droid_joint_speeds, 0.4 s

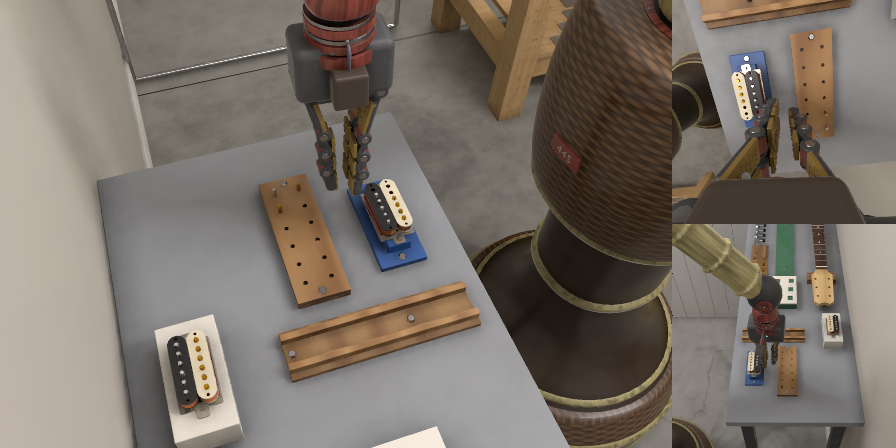R joints -1 12 33 97 4 37 -82, 554 21 90, 1 5 -100, 98 -18 0, 12. Torso joints 250. Camera 751 464 644, -24 -55 -80, -92 40 0

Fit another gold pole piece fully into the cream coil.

[0.06, 0.37, -0.07, -0.37, -0.14, 0.08, 0.38, 0.90, 0.000]
